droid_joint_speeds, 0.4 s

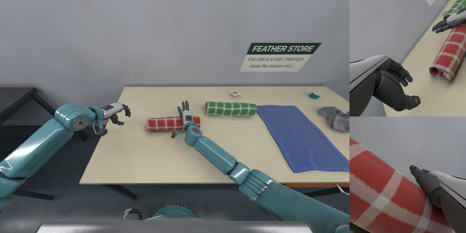R joints 32 9 -49 77 -37 -44 77, 610 -52 817, 54 10 -84, 84 -6 54, 29, tips 54 104 74, 26 143 97, 5 153 102. L joints 24 50 -23 116 44 -55 12, 515 250 928, 23 -10 -97, -88 40 -25, 34, tips 15 -22 124, 21 -71 125, 4 -72 125. Torso joints 319. Base. Head 0 49. Camera 141 0 1372, 66 0 -75, 0 -100 0

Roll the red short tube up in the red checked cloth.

[0.09, -0.06, 0.02, -0.17, 0.01, 0.08, 0.01, 0.69, 0.000, 0.000, 0.000, 0.000, 0.000, 0.000, 0.000, 0.000, 0.000, 0.00, 0.00, 0.00, 0.00, 0.00, 0.00, 0.00, 0.64, 0.000, 0.000, 0.000, 0.000, 0.000, 0.000, 0.000, 0.000, 0.000, 0.000, 0.000, 0.000, 0.000, 0.00, 0.00]
